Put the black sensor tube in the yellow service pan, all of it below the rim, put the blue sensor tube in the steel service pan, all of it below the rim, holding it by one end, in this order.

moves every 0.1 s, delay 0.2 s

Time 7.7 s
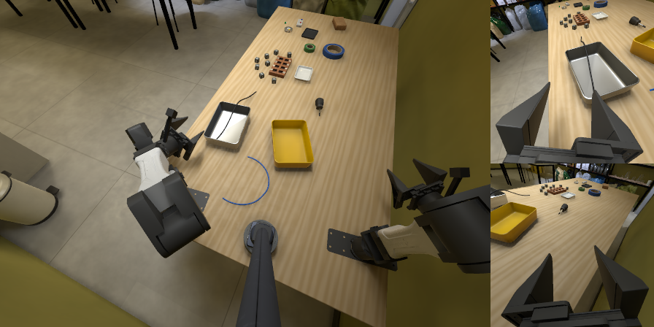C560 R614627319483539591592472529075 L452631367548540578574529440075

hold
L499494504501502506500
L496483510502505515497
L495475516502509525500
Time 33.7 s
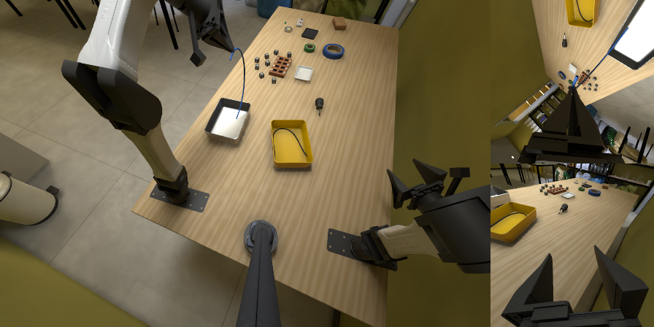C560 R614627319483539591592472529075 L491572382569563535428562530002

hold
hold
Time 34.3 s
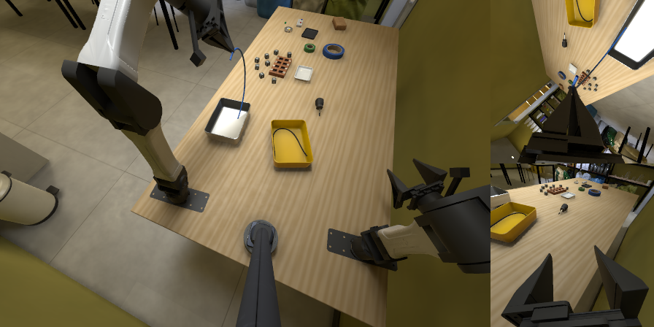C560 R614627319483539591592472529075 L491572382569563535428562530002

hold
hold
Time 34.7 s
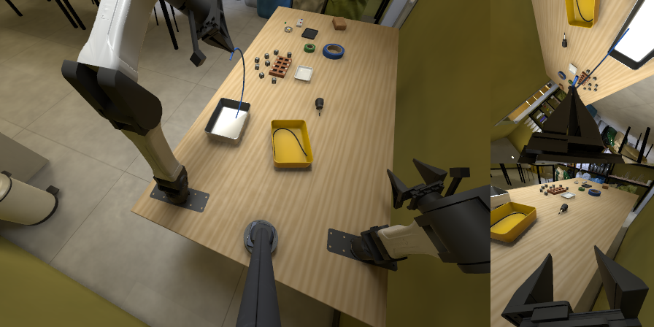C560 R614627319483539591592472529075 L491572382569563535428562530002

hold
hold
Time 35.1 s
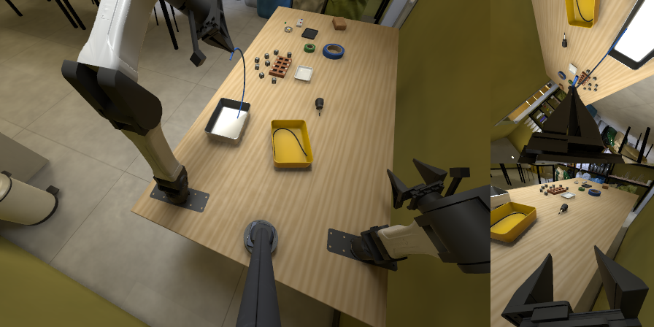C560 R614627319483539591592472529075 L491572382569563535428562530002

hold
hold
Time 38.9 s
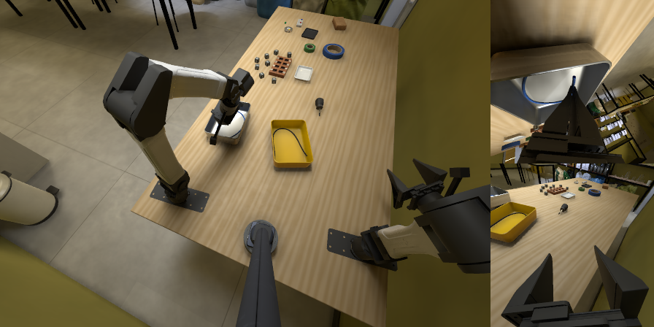C560 R614627319483539591592472529075 L475649383490586550410470533002

L510504504500503493500
hold
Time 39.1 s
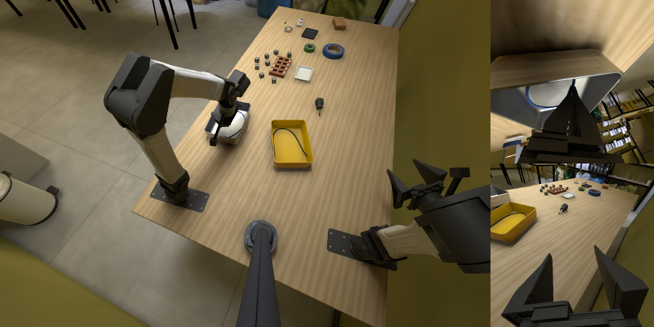C560 R614627319483539591592472529075 L476653383496588548409478535002

L505501502
hold
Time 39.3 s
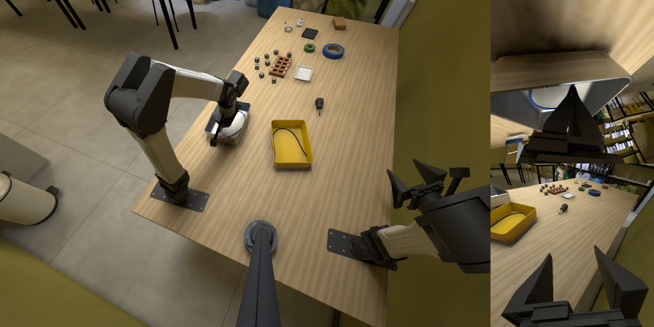C560 R614627319483539591592472529075 L477654383500588547409481536002

hold
L502501501500501499519
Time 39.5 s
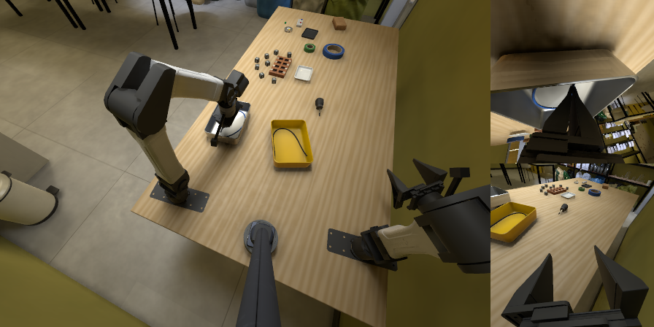C560 R614627319483539591592472529075 L478654384502588547408482536002

hold
hold
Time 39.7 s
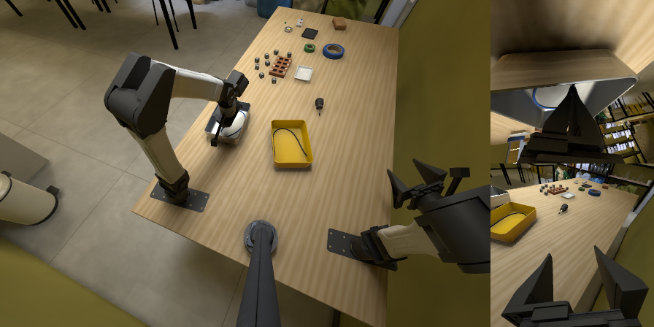C560 R614627319483539591592472529075 L478654384502588547408483536002

hold
L502496500501501500500
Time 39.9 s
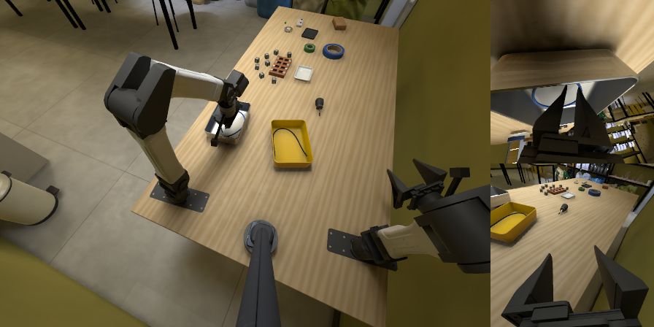C560 R614627319483539591592472529075 L478654384502588547408483536021

L502484499503501500500
L502468496506501499504
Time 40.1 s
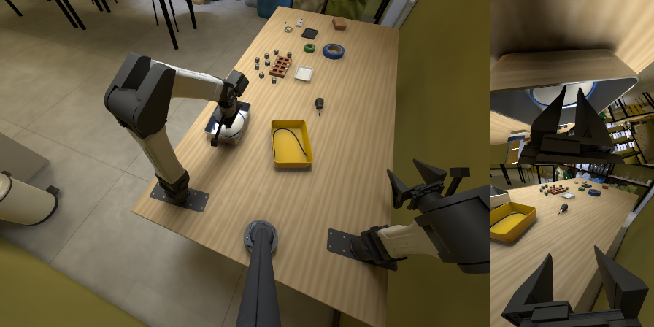C560 R614627319483539591592472529075 L478654384502588547408483536021

L499453491508501499500
L494445484509501500511
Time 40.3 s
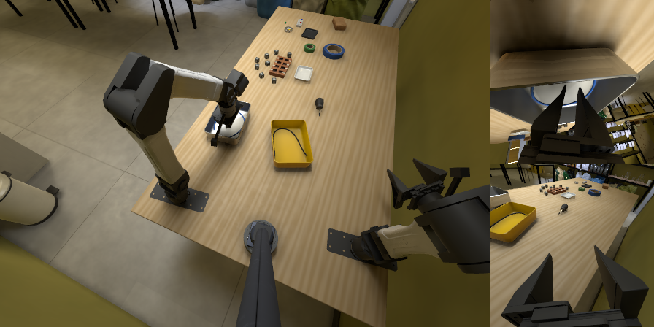C560 R614627319483539591592472529075 L479652384503587548409483537023

L487444473508500501500
L481446463507499502511
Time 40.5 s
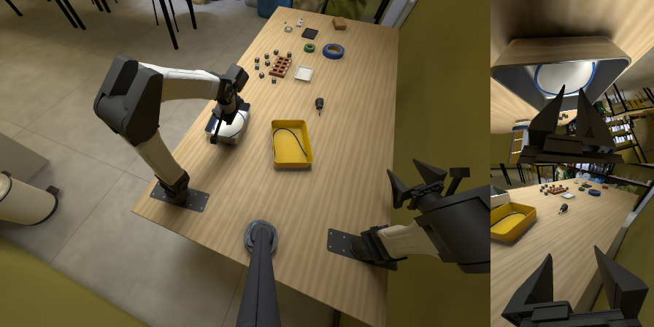C560 R614627319483539591592472529075 L480644383506584553409483537035

L476449456505499502500
L473452454505499502507
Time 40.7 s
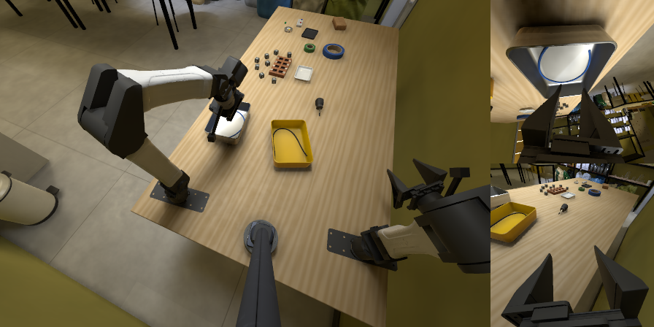C560 R614627319483539591592472529075 L480635381509581559409483537046

L472458456504499502500
L473467462503499502500
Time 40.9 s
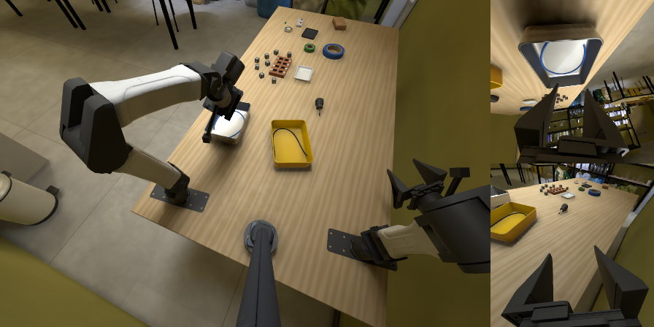C560 R614627319483539591592472529075 L478626375510577562409482537054

L478480472
L484492482499498503500
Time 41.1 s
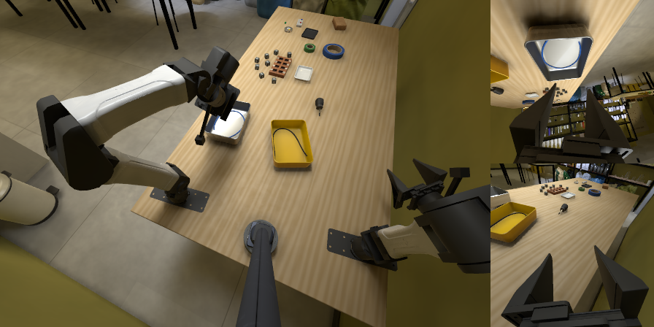C560 R614627319483539591592472529075 L475619369512575565409482537054

hold
hold
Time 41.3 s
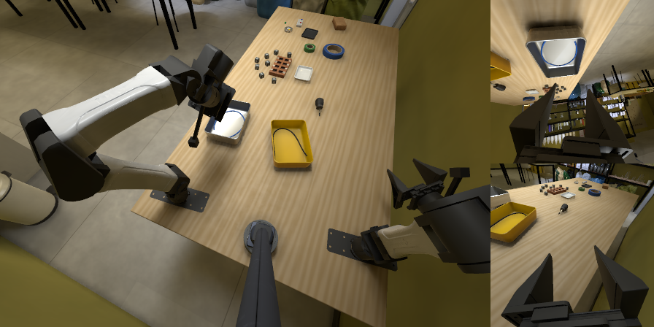C560 R614627319483539591592472529075 L472615365512574566409481537054

hold
L497500499
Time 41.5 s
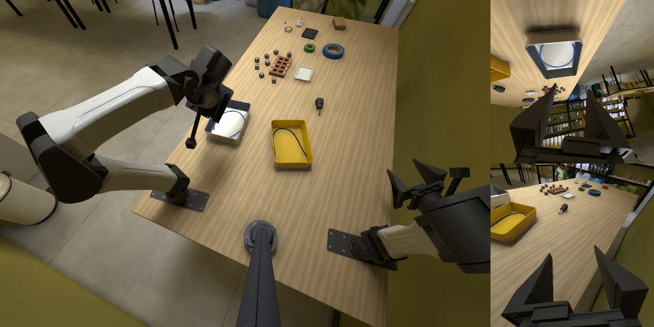C560 R614627319483539591592472529075 L471615364510575566409481537054

hold
hold
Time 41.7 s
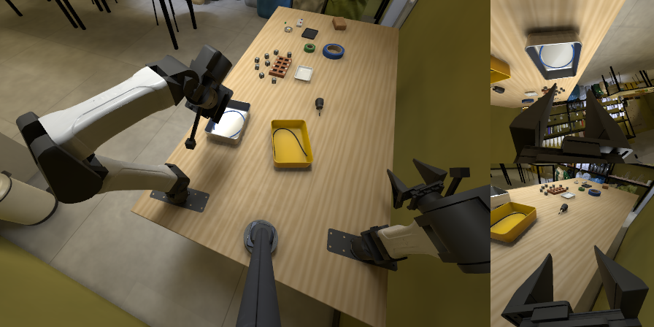C560 R614627319483539591592472529075 L471615364510575565409480536054

hold
hold
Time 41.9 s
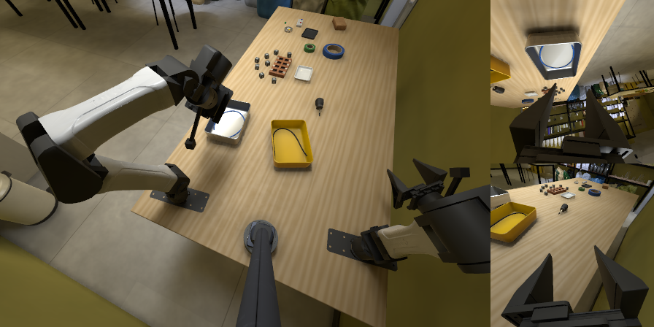C560 R614627319483539591592472529075 L471615364510575565409480536054

hold
hold
